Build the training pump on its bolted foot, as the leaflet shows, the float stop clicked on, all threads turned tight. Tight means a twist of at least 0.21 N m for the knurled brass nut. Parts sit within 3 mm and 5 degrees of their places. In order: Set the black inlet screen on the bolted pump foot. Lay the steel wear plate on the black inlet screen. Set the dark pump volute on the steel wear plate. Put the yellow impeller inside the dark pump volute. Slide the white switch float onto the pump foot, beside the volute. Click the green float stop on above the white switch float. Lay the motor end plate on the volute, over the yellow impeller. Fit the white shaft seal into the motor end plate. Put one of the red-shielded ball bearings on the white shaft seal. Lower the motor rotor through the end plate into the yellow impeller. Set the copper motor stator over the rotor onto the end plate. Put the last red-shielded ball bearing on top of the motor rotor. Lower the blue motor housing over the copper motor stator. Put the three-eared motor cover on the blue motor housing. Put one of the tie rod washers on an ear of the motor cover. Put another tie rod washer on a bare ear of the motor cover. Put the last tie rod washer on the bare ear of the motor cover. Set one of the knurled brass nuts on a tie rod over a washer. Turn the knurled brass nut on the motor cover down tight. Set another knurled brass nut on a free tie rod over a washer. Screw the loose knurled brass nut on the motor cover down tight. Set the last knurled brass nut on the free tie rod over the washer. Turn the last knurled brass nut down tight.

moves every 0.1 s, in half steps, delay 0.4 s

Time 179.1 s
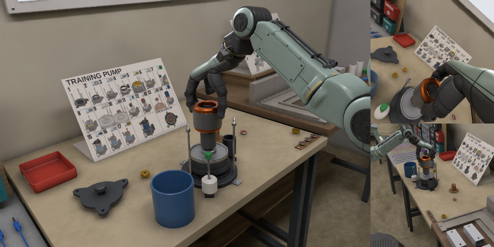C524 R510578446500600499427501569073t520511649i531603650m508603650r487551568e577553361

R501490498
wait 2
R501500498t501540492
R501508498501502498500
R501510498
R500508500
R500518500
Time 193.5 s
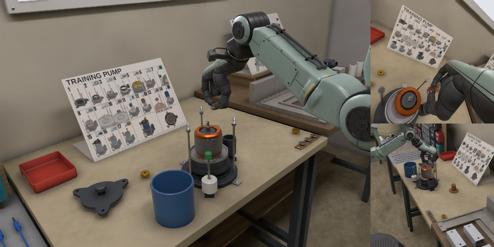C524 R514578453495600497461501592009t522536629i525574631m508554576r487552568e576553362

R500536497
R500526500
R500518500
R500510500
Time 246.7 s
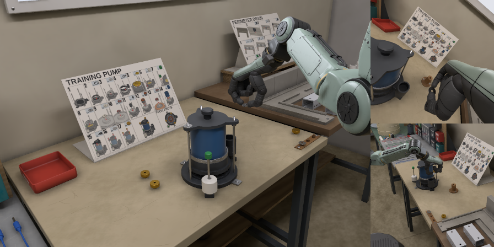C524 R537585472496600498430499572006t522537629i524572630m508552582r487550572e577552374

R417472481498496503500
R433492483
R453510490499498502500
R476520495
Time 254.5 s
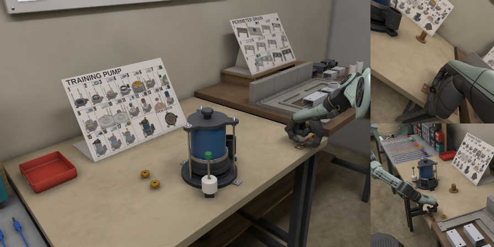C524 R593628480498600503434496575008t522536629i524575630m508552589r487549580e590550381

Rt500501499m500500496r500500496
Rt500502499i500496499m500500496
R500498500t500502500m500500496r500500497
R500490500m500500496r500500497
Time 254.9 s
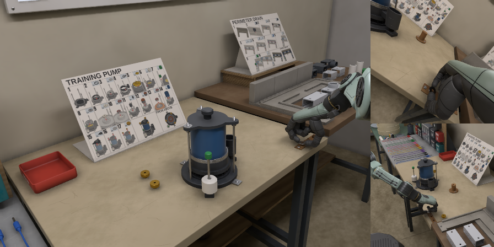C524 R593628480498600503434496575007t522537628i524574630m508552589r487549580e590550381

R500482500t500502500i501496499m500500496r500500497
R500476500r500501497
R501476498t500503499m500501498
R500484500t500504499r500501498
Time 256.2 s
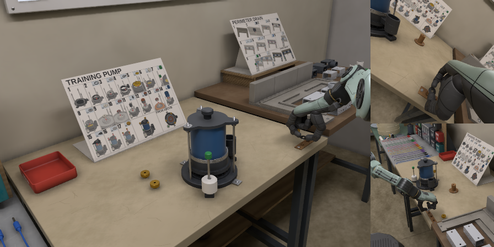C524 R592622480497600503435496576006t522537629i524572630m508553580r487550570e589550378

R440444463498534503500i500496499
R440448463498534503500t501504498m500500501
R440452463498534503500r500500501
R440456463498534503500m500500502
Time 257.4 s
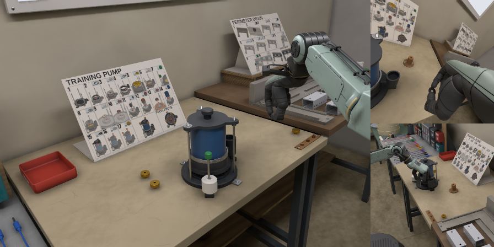C524 R557590458493600501501499600006t523537629i524572631m508553581r487550571e583553345

R439464465496534505500
R439468465496534505500
R443476466498530503500
R456496472498524503500
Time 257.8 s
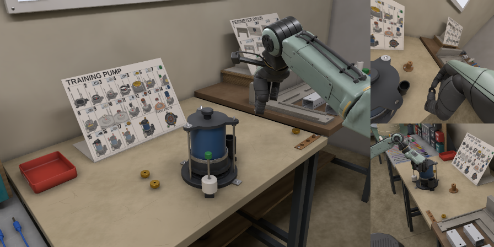C524 R544581449491600503528499596006t523537629i524572631m508553581r487550571e585553348

R469514482496518502500
R483522490
R495524496497502500500
R500518500
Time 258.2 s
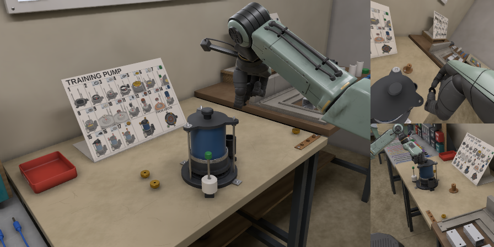C524 R531575442489599506550500586006t523537629i524572631m508553581r487550571e581553355

R500510500
R500504500
R500502500
R500502500
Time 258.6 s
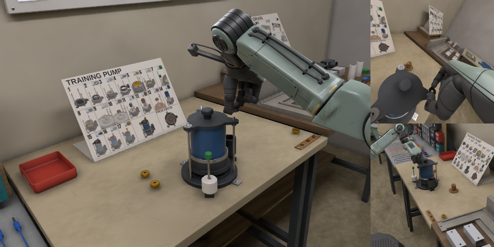C524 R528580440488599506556502583006t523537629i524572631m508553581r487550571e581553355

hold
hold
hold
R497506500501500498500
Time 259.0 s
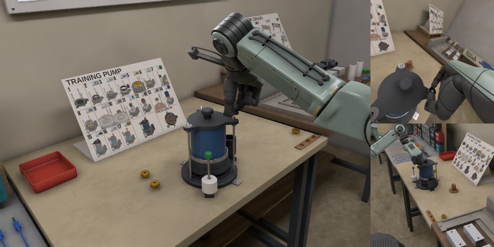C524 R528580440488599505556502583006t523537629i524572631m508553581r487550571e581553355

R496512502502500497500t500503499i501496498r500500501
R497514500
R500514500
R500514500
R500512500
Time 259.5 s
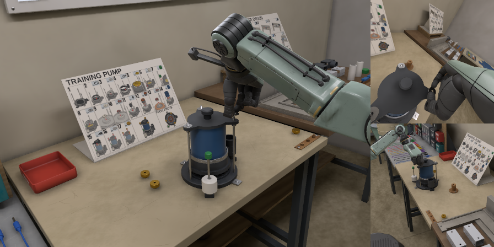C524 R528582440489599506556501583006t523537629i524572631m508553581r487550571e581553355

hold
hold
hold
Rt500502499i500498499
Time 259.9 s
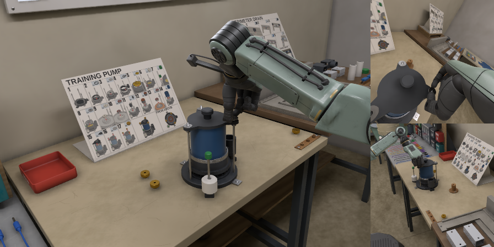C524 R528585440490599506556501583006t523537629i524571631m508553581r487550572e582553354

Rt500500499i500499500
Rt500499500i500501500
Rt500499500
Rt500498500i500502500
Rt500498500i500502500
Rt500496500i499507500m500499503r500499503
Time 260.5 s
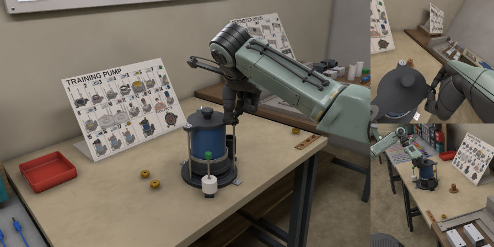C524 R528585440490599506556501583007t522537629i524571631m508553581r487550572e582553354

Rt500495500i499508500m500499506r500499505
Rt500497500m500499506r500499505
Rt499500500m500500505r500499504
R500492500t500501500
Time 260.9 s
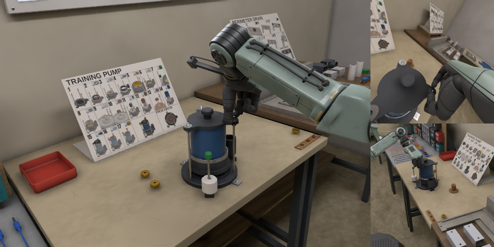C524 R528585440490599506556501583010t522534629i524574631m508553581r487550572e582553354

R500478500
R499470502m500500501r500500501
R499468502
R500476500498500499500
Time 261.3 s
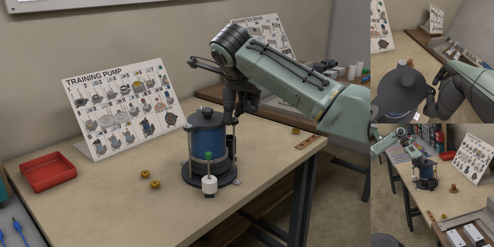C524 R528585440490599506556501583017t522531629i523581631m508552588r487548578e582553354

hold
hold
hold
Rt500500501i499501502m500500501
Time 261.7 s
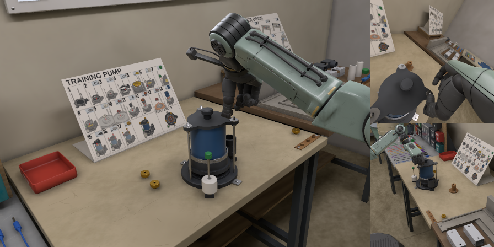C524 R527578440490599506556501583016t522531629i523581631m508552589r487548580e580553356

Rt500493510i499510512m499501514
Rt501477519i501527519m498513537
Rt501465517i503536514m499546554
Rt499467508i506530504m501562543
Rt497480500i507515499m502551518
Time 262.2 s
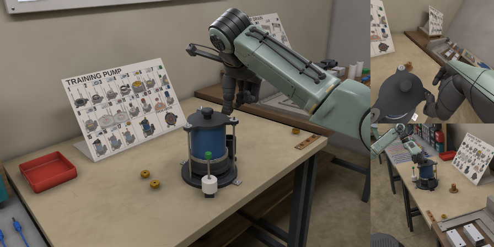C524 R528578440490599506556501583017t522531630i523582633m508552591r487548580e580553356

Rt497491498m502531502
Rt498496499m501515500
Ri501501500
Rm500502500
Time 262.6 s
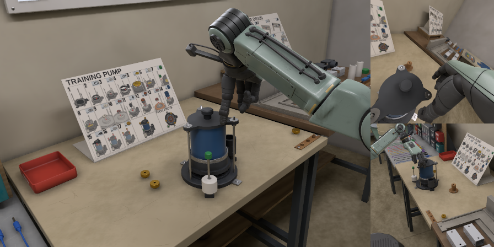C524 R528578440490599506556501583102t522493649i527623650m507604650r487548580e580553356

hold
R494490501500496500500t500503501i500493501m500496500
R487476500500490500500t500507501i500490501m500493500
R476468502500484497500t500510501i500489500m500491500
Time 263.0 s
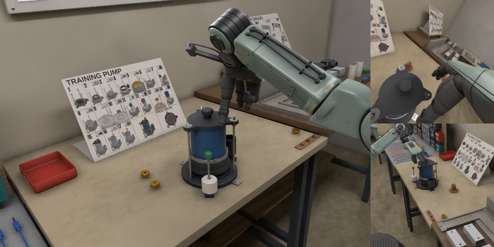C524 R528578440490599506556501583115t520487647i531626649m508626650r487548580e580553356

R462466504500474497500t500510500i500490500m500490500
R452470504500468497500t500510500i500490500m500490500
R448476506500466497500t500510500i500490500m500489500
R444482506498466499500t500511500i500490500m500489500
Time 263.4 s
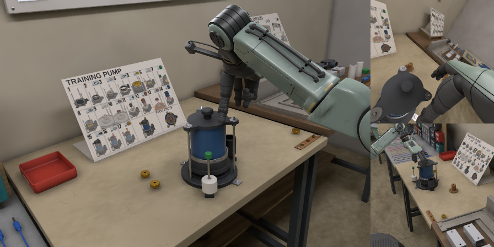C524 R526575440490599505551501586107t520492649i530617650m508620650r487548580e578553358

R439488505498466499500t500511500i500490500m500489500
R436496505500464497500t500511500i500490500m500489500
R434504506501464498500t500510500i500489500m500489500
R432512504500466500500t500510500i500495500m500489500
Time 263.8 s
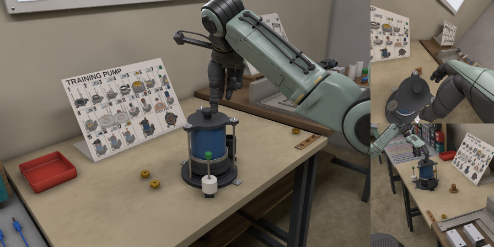C524 R515569441492600503529500596081t520505649i530603650m508607650r487548580e572553362

R430520503500466500500t500509500i500495500m500495500
R430530503500466500500t500502500i500496500m500495500
R432540504500466500500t500503500
R435548504500464500500t500501500
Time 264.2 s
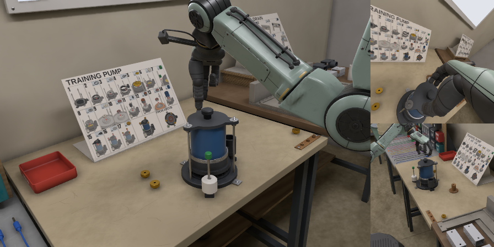C524 R501568442494600500502500600053t520519649i530590650m508592650r487548580e567552366

R438552504502464501500t500507499i500497499m500497499r500501498
R443556503502466501500t500502500i501500500m499500500r500501500
R448558504503466500500i500501500m500501500r500500501
R450560503503466500500
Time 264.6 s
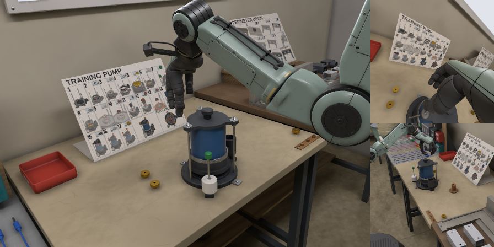C524 R485576443496600498476501597042t520524649i530586650m508586650r487548580e563551369

R454562501500466500500t500499500
R459564502500466500500
R463566503502466501500
R469574502502468501500
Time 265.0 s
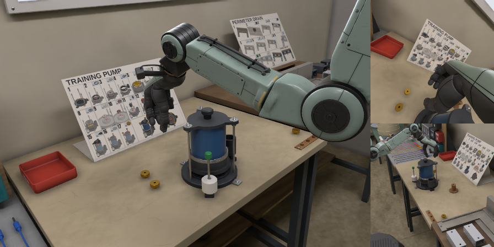C524 R473588444498600499451501587039t520527649i531585650m508586650r487549580e559550371

R473580503502474501500
R482570501502482501500
R493546500
R500524500
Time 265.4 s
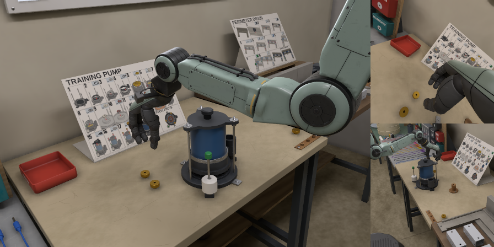C524 R464602444500600499430501571040t519527649i530586650m508586650r487548580e555548375

R503512500
R503508500
hold
R500504500
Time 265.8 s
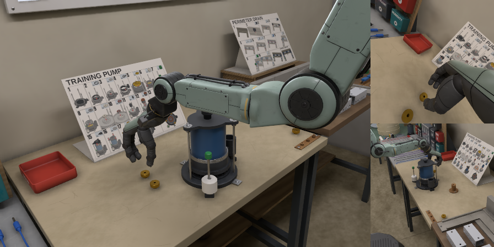C524 R460615445501600499422501563040t519526649i530586650m508586650r487548580e553547377

hold
hold
hold
R503514500
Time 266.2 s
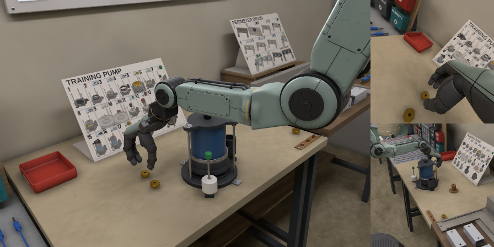C524 R460616444500600499422501563040t519527649i530586650m508586650r487548580e553547377

R504530498502498501500
R503534500
R502530501500500500500
R500522500
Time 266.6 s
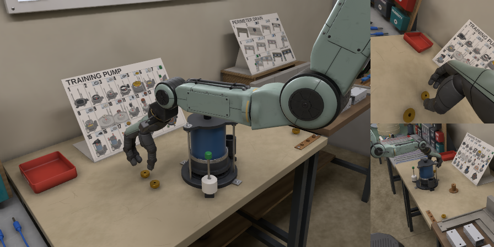C524 R460618444500600499422501563040t519527649i530586650m508586650r487548580e553547377

R500514500
R500506500
hold
hold
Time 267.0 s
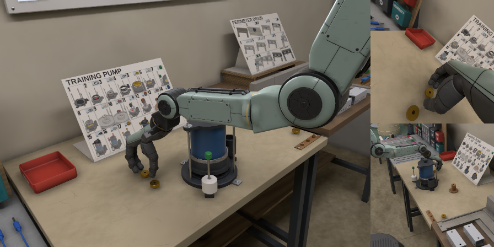C524 R461624444500600500422500563040t519526649i530586650m508586650r487548580e553547377

Rt500502500i500498500m500498500
Rt500505500i500495500m500495500
hold
Rt500504500i500495500m500495500
Rt500504500i500495500m500495500
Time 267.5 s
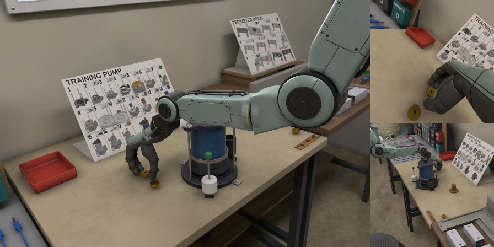C524 R461625444500600500422500563040t519527649i530585650m508586650r487548580e553547377

Rt500504500i500495500m500495500
Rt500504500i500495500m500495500
Rt500504500i500495500m500495500
Rt500499500i500499500m500498500
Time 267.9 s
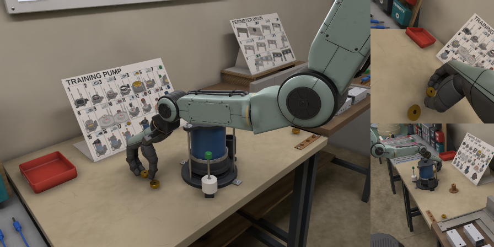C524 R461625444500600500422500563027t520532649i530579650m508579650r487548580e553547377

Rt500508498i500497499m500497499r500500498
Rt501517495i499493498m499494497r500500496
Rt502524492i498490496m499491495
Rt502521493i498490496m499490495r500500496
Rt502521493i498488496m500489495r500500497
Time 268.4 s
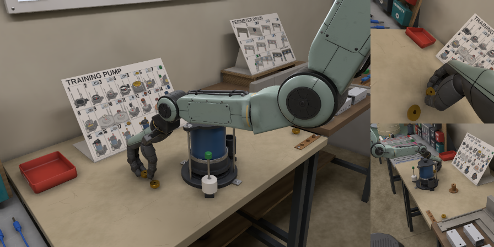C524 R461625444500600500422500563022t520534649i531575650m508575650r487548580e553547377

R500498500m500489496r500500497
R500492500r500500497
R500484500r500501497
R500478500r500501497
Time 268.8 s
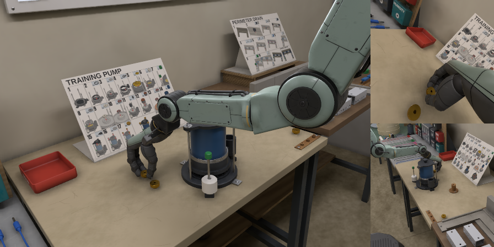C524 R461625444500600500422500563018t520538648i530575650m507574649r487549575e553547377

R500476500
R501478498r500501497
R501480498
R500488500
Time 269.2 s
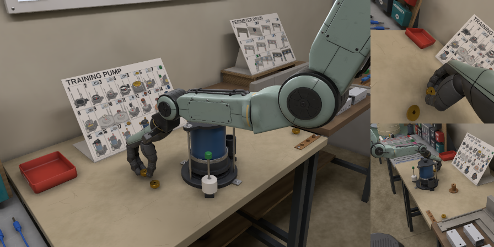C524 R461623444500600500422500563018t520537648i530574650m508574649r487549571e553547377

Rr499502499
hold
hold
R506482499500494500500
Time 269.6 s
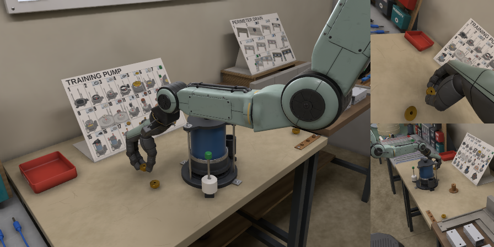C524 R461618444500600500422500563018t520537648i530574650m508574649r487550568e554548376

R514462498500486500500
R525450496500476500500
R534446495500466500500
R536444495499464502500
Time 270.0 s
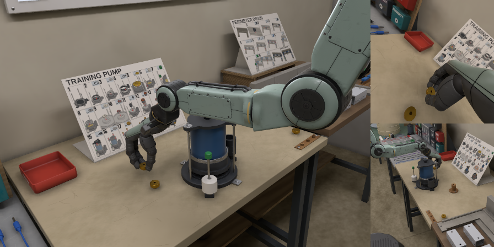C524 R461617444500600500421500561018t520537648i530574650m508574649r486552567e555548376

R535442496499464502500
R536440495498462499500
R538438493498462499500
R536436492498462499500
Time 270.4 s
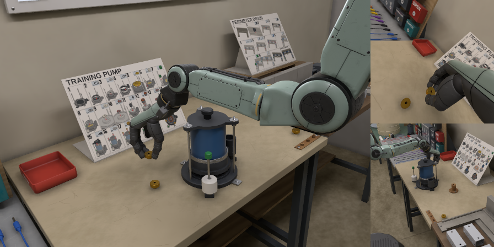C524 R468605443499600500409499542018t520537648i530574650m508574649r486552567e560549375

R536436492498462499500
R536436492498462499500
R537438490496462499500
R540442487496462499500
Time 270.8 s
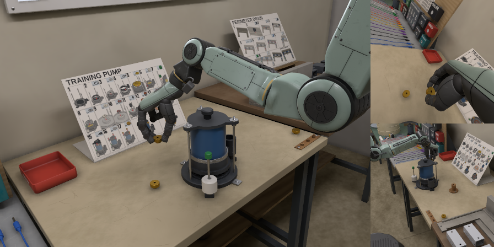C524 R476592442499600501401499515018t520537648i530574650m508574649r486552567e562549377

R542446484498462499500
R544452481498462499500
R545460479497464498500
R541482481497470498500
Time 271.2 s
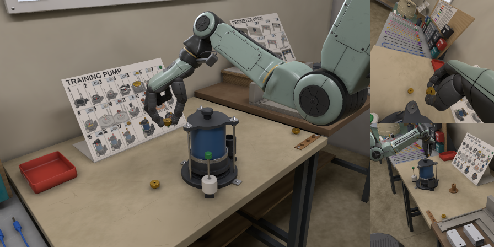C524 R484578439498600500401498486018t520537648i530574650m508574649r486552567e562548382

R531504485497478498500
R517518490497488498500
R505522496498496499500
R501516498
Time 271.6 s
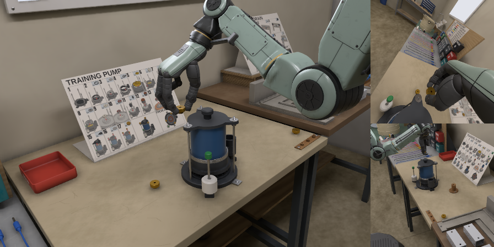C524 R493570435498600499408498461018t520537648i530574650m508574649r486552567e562547385

R500510500
R500506500
hold
R500500500
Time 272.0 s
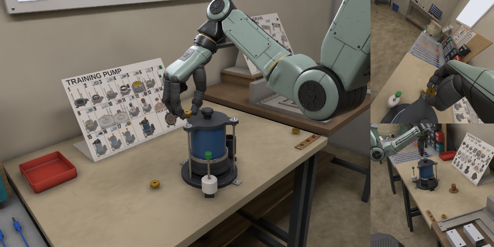C524 R496574433499600498410498456018t520537648i530574650m508574649r486552567e563548384

hold
R500500500
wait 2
R502506501
R502512501
R502512501
R500510500
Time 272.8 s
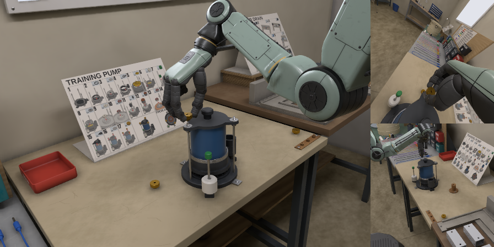C524 R496575433499600498410498456018t520537648i530574650m508574649r486552567e563548384

R501510498
R501510498
hold
hold
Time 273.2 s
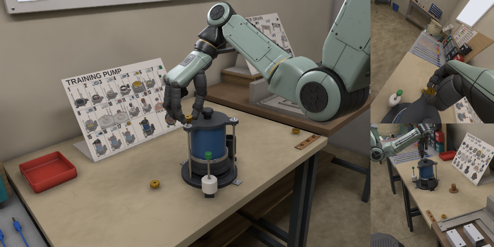C524 R496577434499600498410498456018t520537648i530574650m508574649r486552567e564548383

R500504500500538500500
R500504500500574500500
R501502498500586500500
R500504500501584498500
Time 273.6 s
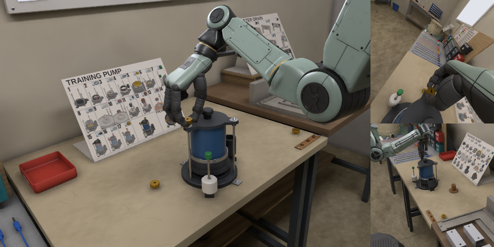C524 R496578434499600498410498456018t520538648i531574650m508574650r486552567e564548383

R500504500503578500500
R500502500503572500500
R500502500500568500500
R499504502500566500500
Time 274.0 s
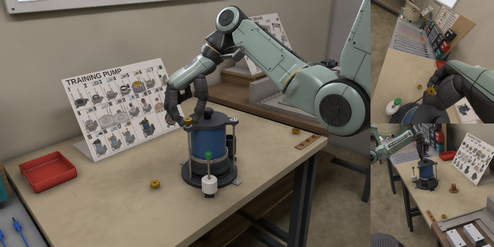C524 R496578433498600498400498506017t519537648i531574650m508574649r486552567e572552369

R500504503501564498500
R500504500501564498500
R499504502501566498500
R500504503500564500500
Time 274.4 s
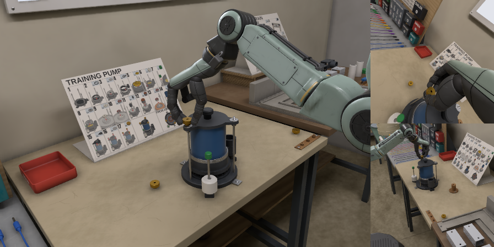C524 R496578433498600499418499557018t519537648i531574650m508574649r486552567e577553360

R500504503500566500500
R499504502500570497500
R499504502500574497500
R500504503498578499500
